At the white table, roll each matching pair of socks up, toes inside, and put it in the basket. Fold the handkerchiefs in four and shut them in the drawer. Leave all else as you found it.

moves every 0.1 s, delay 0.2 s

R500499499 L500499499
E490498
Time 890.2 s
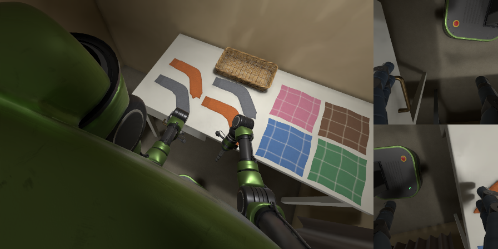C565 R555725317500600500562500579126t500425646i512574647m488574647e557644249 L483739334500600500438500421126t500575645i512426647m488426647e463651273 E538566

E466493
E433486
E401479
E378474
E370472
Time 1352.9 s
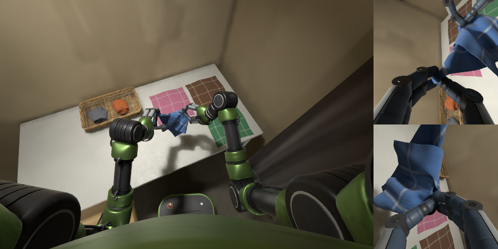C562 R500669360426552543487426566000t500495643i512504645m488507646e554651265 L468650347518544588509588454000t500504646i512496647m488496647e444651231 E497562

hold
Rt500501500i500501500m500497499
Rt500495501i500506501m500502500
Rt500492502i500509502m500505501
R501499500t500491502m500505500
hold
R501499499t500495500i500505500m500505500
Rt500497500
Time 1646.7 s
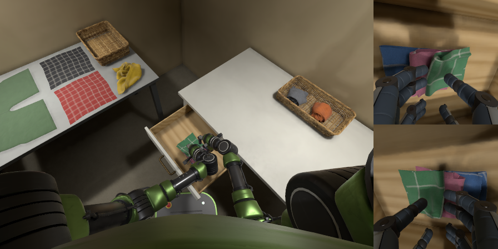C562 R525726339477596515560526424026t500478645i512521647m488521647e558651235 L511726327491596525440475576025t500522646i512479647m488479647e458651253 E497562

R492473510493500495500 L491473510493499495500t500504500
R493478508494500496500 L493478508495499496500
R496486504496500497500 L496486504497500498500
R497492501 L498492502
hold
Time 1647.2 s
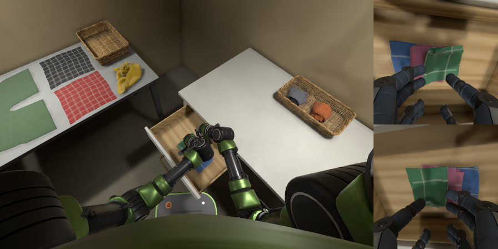C562 R522714343486599504561512422032t500474645i512524647m488524647e558652243 L507714331499599513438489578032t500525646i512476647m488476647e455652253 E497562

R499498500 L499498500500500499500
hold
L500500499
hold
R500499499 L500499499
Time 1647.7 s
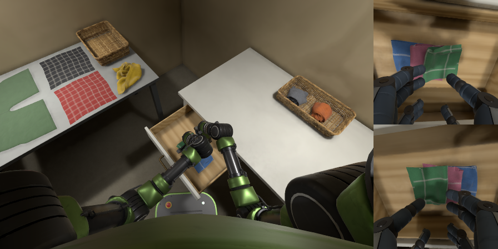C562 R522712344488599502562509422033t500474645i512525647m488525647e558652245 L507712332500599512438491578033t500526646i512475647m488476647e454652253 E497562

R500494499e500495501 L500495499e501495501
R500486499e500486501 L500487499e501486501
R500477499e500478501 L500477499e501478501
R499471499e500475501 L499471499e500475500
R499470499e500475501 L499469499e500475500
R499472499e500475501 L499472499e500475500
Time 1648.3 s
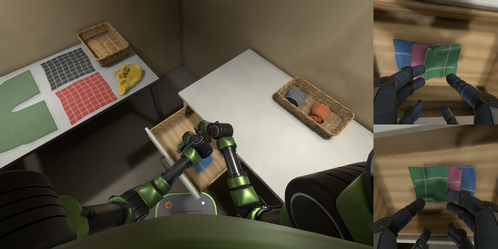C562 R522711344488599502562509422033t500474645i512525647m488525647e558652244 L507712332500599512438491578033t500526646i512475647m488476647e455652253 E497562

R500476499e500475501 L500476499e501475501
R500482499e500477501 L500483499e501477501
hold
hold
hold
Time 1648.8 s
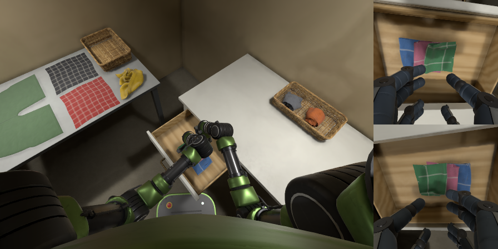C562 R522711344488599502562509422033t500474645i512525647m488525647e558652245 L507711332500599512438491578033t500526646i512475647m488476647e454652253 E497562

hold
hold
R500499499 L499499499500499500500
R501499500500498499500 L499499499500498500500
R503499502501494498500 L498498499501494498500
R505499504502490497500 L496498499501490497500
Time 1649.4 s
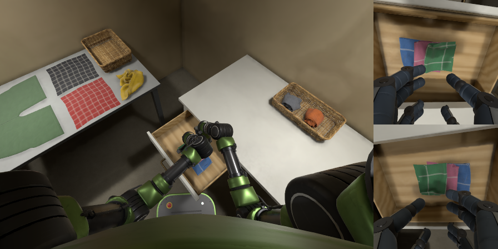C562 R522712344488599502562509422033t500474645i512525647m488525647e558652245 L507712332500599512438491578033t500526646i512475647m488476647e455652253 E497562

R507498506503485496500 L494498500502485496500
R509498508504482496500t500497500i500503500m500503500 L493498500502482495500t500503500i500497500m500497500
R510498509504479495500 L493497500502480494500
R511498510504478495500t500498500 L493497499502479493500
R511497510504478494500 L493497499502478493500
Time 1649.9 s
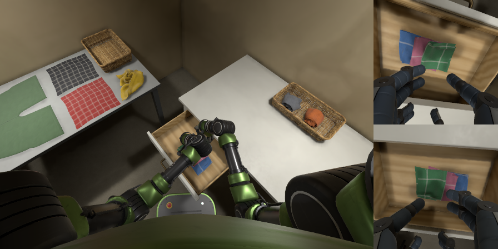C562 R525711347492600504576509436036t500473645i512526647m488526647e557652247 L505711332503599515423493564036t500527646i512474647m488474647e455652253 E497562

R511497510504478494500 L492497499502478493500
R511497509505478494500 L492497500502479494500
R512497509504478495500t500497500i500503500m500503500 L492498500502479494500t500502500i500497500m500497500
R512498508504478495500 L492498501502479494500
R512497508504478495500 L492498501502478493500
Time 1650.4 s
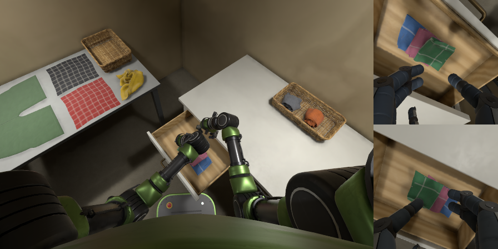C562 R530710351499600510594504467039t500471645i512528647m488528647e556652254 L502710332508598520406501535039t500529646i512473647m488473647e454652253 E497562

R512497508504478494500 L492498501502478493500
R512498508504478494500 L492498500502478493500
R512498508504478494500 L492497501502479494500
R511497507504478495500 L493497501502479494500
R510497506504479495500 L494497503502479493500
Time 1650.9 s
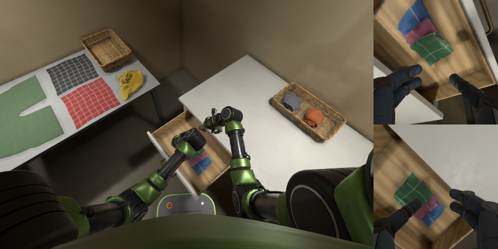C562 R536710356503599516600497501044t500469645i512530647m488530647e556652260 L498710333511596526401511501044t500531646i512470647m488470647e453652253 E497562

R509497505505479495500 L496498503502478493500
R507498504505478494500 L497498505502478493500
R506498503504478494500t500496500i500504500m500504500 L498498505502479494500t500504500i500497500m500497500
R506497503504478494500 L498498506502479494500i500496500m500496500
R506497503504478494500i500503500 L498498505502479493500
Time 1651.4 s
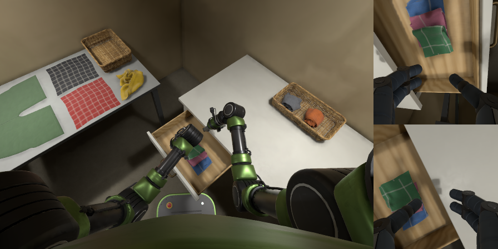C562 R540709359504597525593487534044t500469645i512530647m488530647e556651264 L496709335511594533407522469044t500531646i512470647m488470647e453652254 E497562

R506498503504478494500 L499498506502478493500
R505498503504478494500 L499497506502478493500
R505498502504478495500 L500497506502479493500
R504497502504478495500 L500497506502479493500
R504497502504479494500 L501498507502479493500
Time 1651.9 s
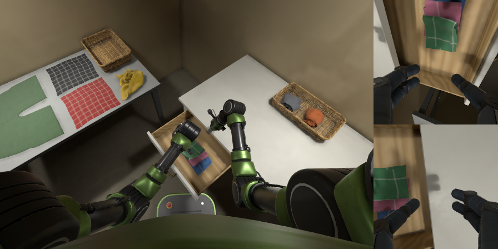C562 R543708361503595532575477562051t500465645i512534647m488534647e556651267 L496708338508592539426532441051t500534646i512466647m488466647e454651256 E497562

R504497502504479494500 L501498507502479493500
R504497502505478494500 L501498507502479493500
R504498502505478495500 L501498507502478493500
R503498502504478494500 L501497507502478493500
R503498502504478494500 L502497507502478494500
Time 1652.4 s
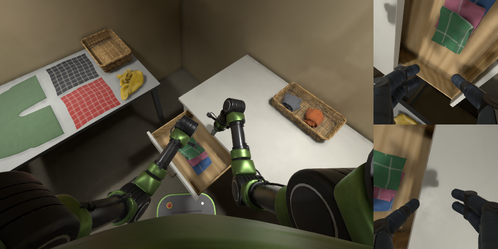C562 R545707362498592539547466581051t500465645i512534647m488534647e556651268 L496707342504590544453541422051t500534646i512466647m488466647e455651258 E497562

R503497502504478494500 L502497507502479494500
R504497501504478494500 L502498508502479493500
R504497501504479494500 L501498507502479493500
R504498502504479495500 L501498507502479493500
R504498502504479495500 L501497507502479493500
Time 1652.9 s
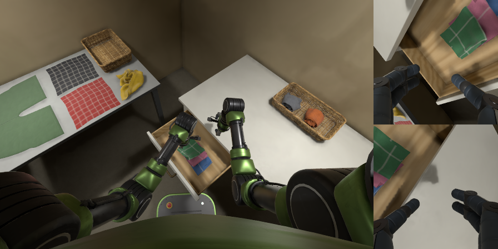C562 R547706363492590543514458590051t500465645i512534647m488534647e556651269 L497706346497588547486546412051t500534646i512466647m488466647e456650261 E497562

R504498502504479495500 L502497507502480493500
R503498501504482495500 L502498506502482494500
R502498500503485496500 L501498505502486496500
R501498500502490497500 L500499503501490497500
L500499501
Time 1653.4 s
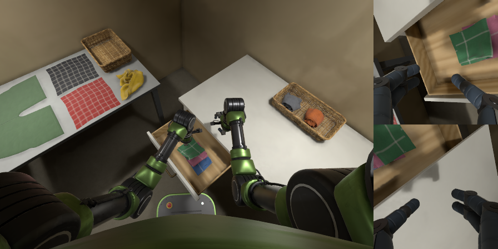C562 R548706365485588545482453586051t500465645i512534647m488534647e556651268 L498705349491587548518549414051t500534646i512466647m488466647e457650263 E497562

R500499500501498499500
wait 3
L499499499
hold
R499499499 L498499499
R498499499
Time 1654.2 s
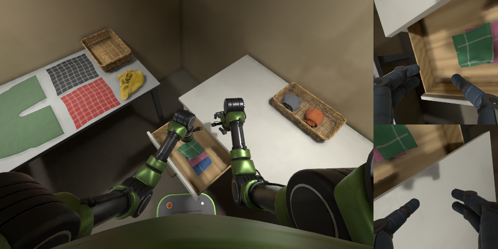C562 R548705365483588545475452584051t500465645i512534647m488534647e556651268 L498705350490587547524549416051t500534646i512466647m488466647e457650263 E497562

hold
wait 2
R500499499
B501497497
B504491490
B507485483
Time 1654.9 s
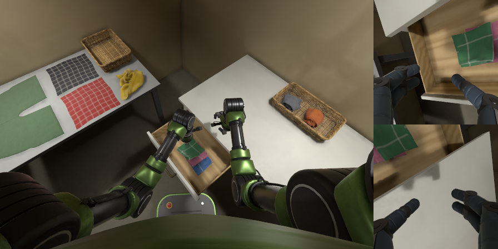C562 R548705365483588545475452584051t500465645i512534647m488534647e556651268 L497705350490587547524549416051t500534646i512466647m488466647e457650263 E497562

B509478476
B511472469
B514466462
L502499499 B516461455
B517456450
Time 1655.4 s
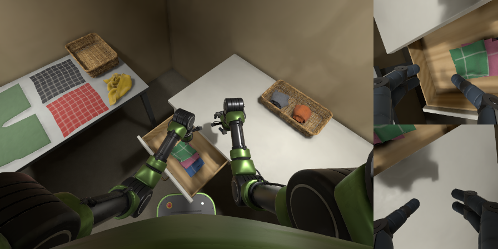C562 R549705365484588545475452584051t500465645i512534647m488534647e557651268 L498705350490587547524548416051t500534646i512466647m488466647e458650263 E497562

B519451445
B521447440
B522443436
B522439432
B523436429
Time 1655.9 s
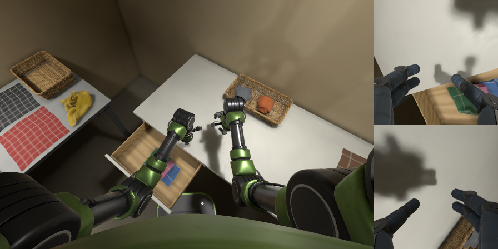C562 R549705365484588545475452584051t500465645i512534647m488534647e557651268 L498705350490587547524548416051t500534646i512466647m488466647e458650263 E497562

B524435427
B525434426
B525433425
B524432424
B524433424
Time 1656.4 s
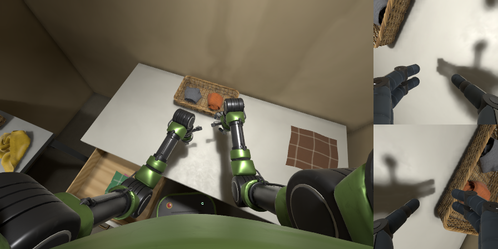C562 R548705364483588545475452584051t500465645i512534647m488534647e556651267 L498705350490587547524548416051t500534646i512466647m488466647e457650262 E497562

B524434426
B524436428
B523438431
B522441434
B521444438
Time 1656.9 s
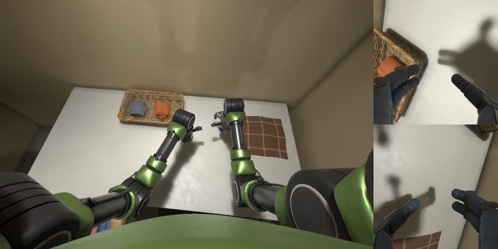C562 R548705364483588545475452584051t500465645i512534647m488534647e556651267 L497705349489587547524548416051t500534646i512466647m488466647e456650262 E497562

B520448442
B519453447
B517458452
B515464458
B512469465
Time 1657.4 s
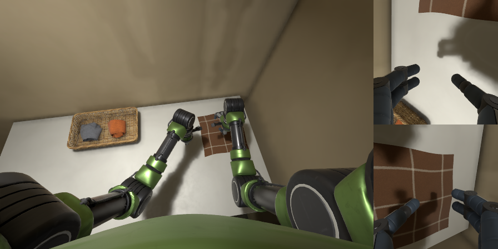C562 R548705364483588545475452584051t500465645i512534647m488534647e555651267 L497705350489587547524548416051t500534646i512466647m488466647e456650262 E497562

B510475472
B508481478
B506488485
B503494493
hold
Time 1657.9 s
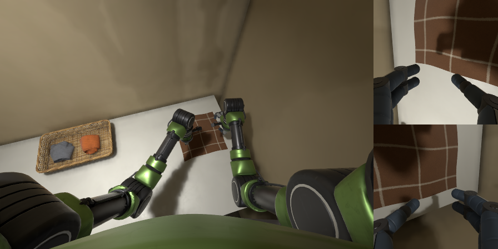C562 R547705365483588545475452584051t500465645i512534647m488534647e555651267 L497705350489587547524549416051t500534646i512466647m488466647e455650262 E497562

hold
hold
hold
hold
L500500500
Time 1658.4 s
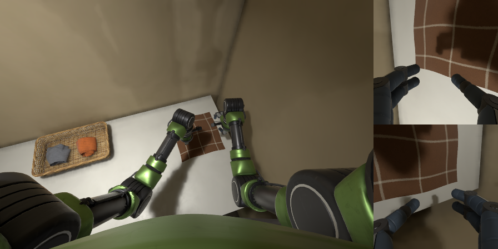C562 R548705365484588545475452584051t500465645i512534647m488534647e556651268 L498705350490587547524549416051t500534646i512466647m488466647e457650263 E497562

R499502500499500500500 L499502500499500500500
R498505500496500499500 L497505500496500499500
R496509501493500497500 L496509501493500498500
R495514502490501496500 L495515503489500498500
R494519503487501495500 L494519505486500497500
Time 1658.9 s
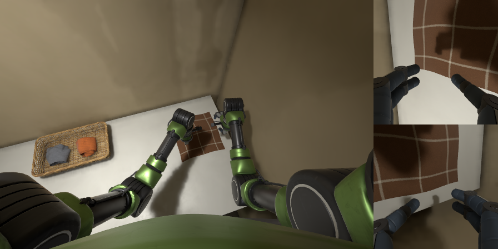C562 R548706365484588544475453585051t500465645i512534647m488534647e556651269 L497706350490588546524547415051t500534646i512466647m488466647e457650264 E497562

R494522504485501494500 L493522505484500497500
R494523504484501494500 L493523505483500496500
R494523504484501494500 L493523505484500497500
R495522503485501495500 L494522505485500497500
R496519502488501496500 L495519503487500497500
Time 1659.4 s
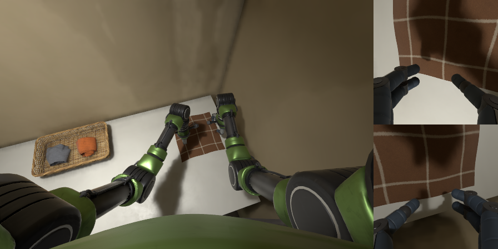C562 R546715366491596525473473593052t500465645i512534647m488534647e554647283 L495715352494596526526527407051t500534646i512466647m488466647e459646275 E497562

R496516501491501497500 L496517502490500497500
R497513500493501498500 L497514500493500498500
R499511499495500498500 L499512499495500499500
R500510499497500499500 L500510499497500499500
R500509499498500499500 L499509500497500499500
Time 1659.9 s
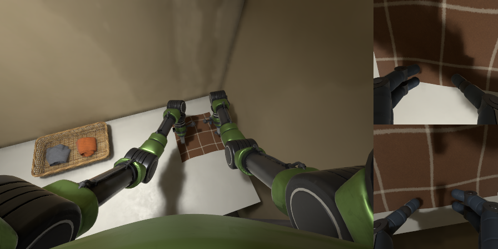C562 R544724367498600507474492596052t500465645i512534647m488534647e551639298 L493724353498600507527508404051t500534646i512466647m488466647e462640288 E497562

R500508499498500499500 L499508499
R499506499 L499506499
R500505499499500500500 L499505499499500500500
R500505499 L499505499t500501500
Rt500500501
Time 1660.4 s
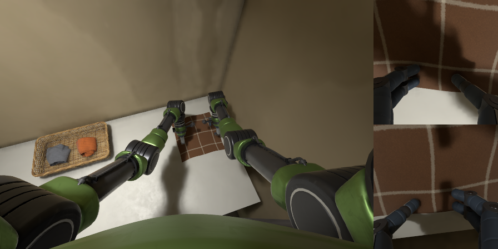C562 R544728368500600503474497596052t500465645i512534647m488534647e550635305 L493728353499600503526503404051t500534646i512466647m488466647e463637294 E497562

Lt500502500
Li500499500m500499500
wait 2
Rt500503500i500498500m500497500 Lt500498500i500502499m500502499
Rt500509499i500493499m500493499 Lt500491499i500507499m500507499
Rt500515497i500488498m500488498 Lt500485497i500512498m500512498
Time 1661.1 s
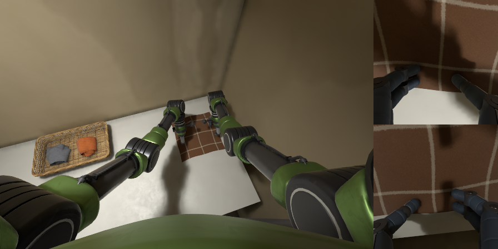C562 R544728368500600502474498596052t500465645i512534647m488534647e550633308 L493728354500600502527502404051t500535645i512467647m488467647e464636296 E497562

Rt500517496i500487497m500487497 Lt500483497i500512498m500512498
Rt500515497i500488498m500488498 Lt500485497i500511498m500511498
Rt500510498i500490499m500490499 L500502498501500500500t500489498i500510499m500510499
R500502497501500500500t500506500
Rt500502501 Lt500497500
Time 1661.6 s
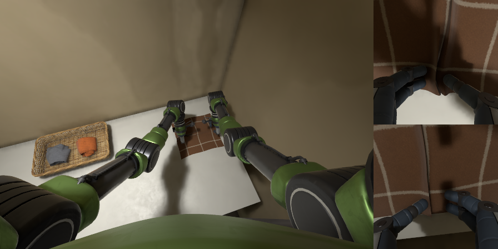C562 R544729368499600502474498596022t500481642i512521644m488521644e550633307 L493729354499600502527502404023t500519642i512479644m488479644e463636295 E497562

Rt500499502i500499501m500499501 Lt500501502i500502501m500502501
Rt500497503i500501502m500501502 Lt500503503i500500502m500500502
Rt500496503 L499501498501500501500t500503502i500499502m500499502
R500502497501500500500t500497502i500500501m500500501 Lt500502501i500500501m500500501
Rt500498502m500499501 Lt500501501i500501501m500500501
